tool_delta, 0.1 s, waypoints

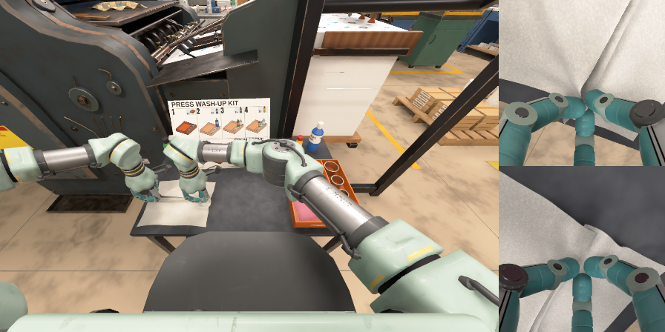R -187 563 336, 1 100 -4, -4 -3 -100, 6, tips 0 -11 144, 9 6 147, -9 6 147. L -364 563 341, 0 100 -4, 85 -2 -53, 3, tips 0 12 147, 3 -4 142, -12 -3 147. Base. Head 0 48. Camera 600, 0 75 66, 100 0 0

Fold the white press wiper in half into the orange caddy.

R500500500501500500515t500473503i499499500m500499500 L500500500500500500497t500498499i493506494m504498499 B500500499 E501496
